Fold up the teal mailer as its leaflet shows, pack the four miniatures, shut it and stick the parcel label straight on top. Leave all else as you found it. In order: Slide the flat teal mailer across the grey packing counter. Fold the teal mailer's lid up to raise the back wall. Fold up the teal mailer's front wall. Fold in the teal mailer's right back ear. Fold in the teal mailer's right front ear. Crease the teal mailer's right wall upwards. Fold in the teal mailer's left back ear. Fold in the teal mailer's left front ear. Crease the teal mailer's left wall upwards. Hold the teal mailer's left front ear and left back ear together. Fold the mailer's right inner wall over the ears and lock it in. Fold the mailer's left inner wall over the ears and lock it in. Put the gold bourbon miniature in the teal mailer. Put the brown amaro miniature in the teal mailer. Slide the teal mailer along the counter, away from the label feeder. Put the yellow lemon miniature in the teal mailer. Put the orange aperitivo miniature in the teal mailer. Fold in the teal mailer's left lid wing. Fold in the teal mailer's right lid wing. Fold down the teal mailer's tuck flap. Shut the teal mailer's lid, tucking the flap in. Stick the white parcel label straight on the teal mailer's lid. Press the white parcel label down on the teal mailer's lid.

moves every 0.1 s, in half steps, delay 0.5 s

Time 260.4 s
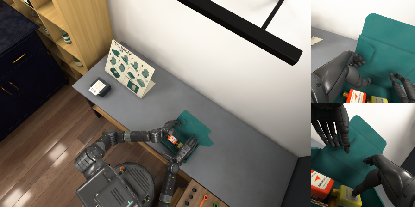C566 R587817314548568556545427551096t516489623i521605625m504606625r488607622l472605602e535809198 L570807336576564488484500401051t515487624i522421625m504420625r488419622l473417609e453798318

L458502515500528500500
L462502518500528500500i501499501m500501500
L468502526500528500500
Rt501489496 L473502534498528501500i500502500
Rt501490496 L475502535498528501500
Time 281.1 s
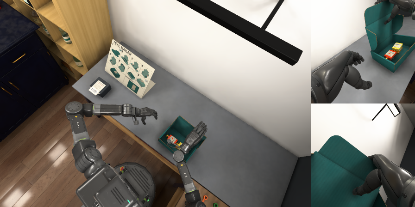C566 R593780328560541568527409531096t516492623i521609623m504606625r488607622l472607600e580778211 L519805350530592476412517455073t515497624i521409626m504409625r488408622l473407608e406753345

R503516501513500491500
Ri500502500l500501500
R502502499i500503499
Rl500502499
Rl500502499
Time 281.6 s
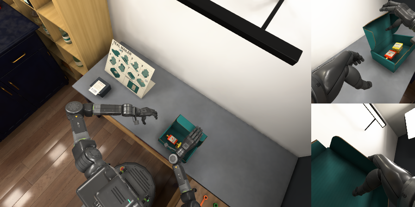C566 R592789327565521573513402516096t515488623i521604625m504606625r488607622l472602604e574785213 L519805351530592476412516455073t515497624i521409626m504409625r488408622l473407608e406754345

Ri500502499
R501494497492500506500i500503499l500501499
R501486497485500515500
R500480496481500519500
R503478496479500520500l499502499
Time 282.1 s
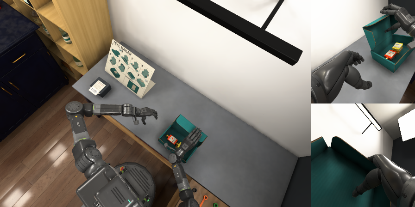C566 R592791327565516574510401512096t515488623i521604625m504606625r488607622l472603603e573785214 L519805351530592476412516455073t515497624i521409626m504409625r488408622l473407608e406753345

R509468504475500522500e524476494
R514454511473500525500i500499500l499503498e530464505
R505450504473500525500l499502499e530462505
R490456489471500526500e527464500
R484456481465500532500l500501499e531454507
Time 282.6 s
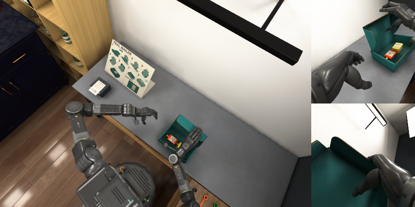C566 R591789326563529572519404522096t515488623i521607624m504606625r488607622l473602603e575784211 L519805351530592476412516455073t515497624i521409626m504409625r488408622l473407608e406753345

R484448486458500540500e533440524
R493446508454500542500l500499501e528426553
R502448530452500543500l500499501e517418577
R511452544452500543500l500500501e506412589
R513452547452500543500
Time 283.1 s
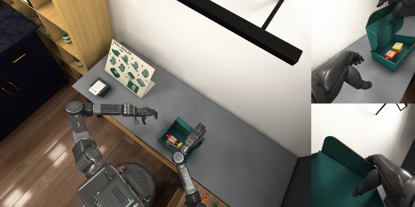C566 R591779326552562559541421546096t515488623i521606624m504606625r488607622l471606602e583774211 L519805351530592476412516455073t515497624i521409626m504409625r488408622l473407608e406753345

R511456544457498538500
R509460536465498532500
R508468525473500525500
R507476519479500520500
R503486510
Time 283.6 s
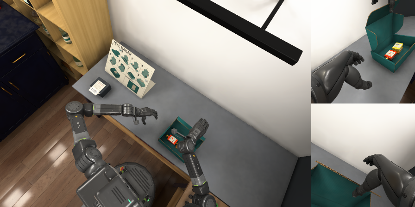C566 R591768332524593526562464570096t515488623i521606624m504606625r488607622l472604603e586755228 L519805351530592476412516455073t515497624i521409626m504409625r488408622l473407608e406753345

R501494502497500504500
hold
hold
hold
R499498498
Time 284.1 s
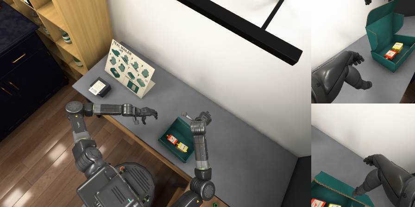C566 R592762338504600504565495576096t515488623i521606624m504606625r488607622l472603603e580741243 L519805351530592476412516455073t515497624i521409626m504409625r488408622l473407608e406753345

hold
R496498497
R498498496
hold
hold
hold
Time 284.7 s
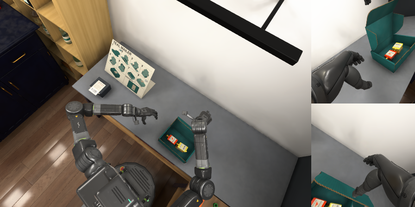C566 R592762338504600504566495575096t515488623i521606624m504606625r488607622l472603603e580741243 L519805351530592476412516455073t515497624i521409626m504409625r488408622l473407608e406753345

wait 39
R500500496t500509502i500491502m500496500r500496500l500496502 L515500481512494492500t500496500i500503500m500504500r500504500l500504501
R500502496t500515502i500485502m500490500r500490500l500492504 L531502464521488484500t500490500i500509500m500510500r500510500l500510501
R500504496t500515501i500484501m500488500r500489500l500490505 L543502448529482478500t500488500i500511500m500512500r500511500l500511501
R500504496t500511500i500489500m500488500r500489500l500488504 L548500448532480474500t500489500i500511500m500512500r500512500
R498504496t500509500i500491500m500488500r500489500l500494502 L549502447534478474500t500497500i500504500m500505500r500505500l499505500
R498504496t500504500i500496500m500489500r500489500l500496501 L556504444539476471500t500498500i500505500m500504500r500505500l500504500
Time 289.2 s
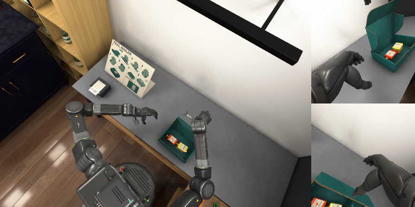C566 R592762338504600504566494575096t515488623i521605624m504606625r488606622l472603603e580741243 L519805351530593477412517455073t515497624i521409626m504409625r488408622l473407608e406754345

R498506496t500505500i500496500m500495500r500496500l500498500 L561504439542474467500t500497500
R499506494500502500500t500499500i500501500m500501500r500496500 L561504439542474467500l500502500
R499506494t500508500i500496500m500499500 L559506440541474470500t500496500i500503500m500502500
R498506496t500502500i500499500m500497500 L560506442542474472500t500499500i500501500m501500500
R499506498t500506500i500497500m500497500 L560508446540476473500m500499500e570562374
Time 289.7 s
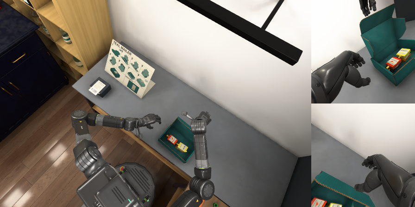C566 R592763338504600504566494575065t515507625i521585626m504589625r488590622l473588609e580742243 L531806340549587505426545450048t515485625i521422626m504423625r488422622l472420609e412780332

R499504498t500498500i500501500m500498500 L569508455536478474500m500499500e582536424
R499504498 L590506474533482476500e606516474
R499506498 L604502496526486480500e618502502
R499508498 L595500518516492487500
R499508498 L576500530
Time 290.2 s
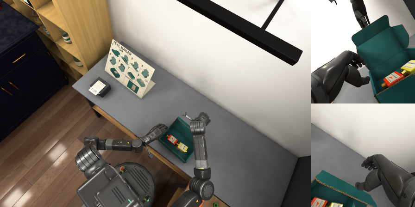C566 R591765338504600504566495575056t515512625i521582626m504584625r488584622l473586609e580744242 L547807328563564544452577457041t515481625i521426626m504425625r488424622l472422609e428807297

R496506497 L557500531
R496502497 L540498524
R496502497 L525496518
L514496513
R499500498
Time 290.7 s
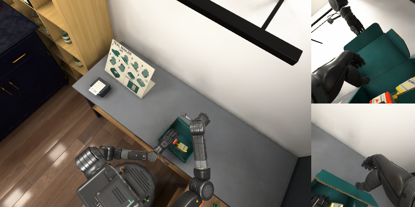C566 R592767338504600504566495575057t515511625i521583626m504583625r488584622l473586609e580745242 L569809327565542564470591470042t515482625i521425626m504425625r488424622l472422609e453808295

hold
Li500499500
hold
hold
hold
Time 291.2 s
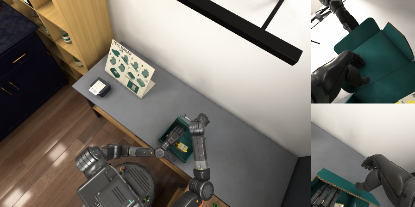C566 R591769337504600504566495575057t515511625i521583626m504583625r488584622l473586609e580746242 L577809332565542564470591470041t515482625i521426626m504425625r488424622l472422609e459806297

hold
R497496499 L498498501
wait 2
R497498499 Li500499499
hold
Rt500501500i500499500m500499500r500498500l500499500
R484502486t500503500
R468506469t500500499r500499500 Li500500501
R464516460500498500500t500502500i500499500m500499500r500499500l499498500
R467524463t500505499i500496499m500497499r500498500
R475532470t500508499i500494499m500496499e509522478
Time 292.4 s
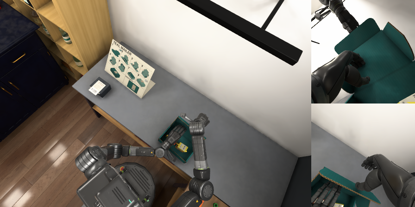C566 R591769337504600504566495575057t515511625i521583626m504583625r488584622l473586609e580746242 L577809332565542563470591470042t515482625i521424625m504425625r488424622l472422609e459806298

R480534479t499497500i500499500m500499500e506518481
R488536486
R491536491t499490501 L499500498
R495536496t499491501 L479500477
R498532496t499492501 L455500451
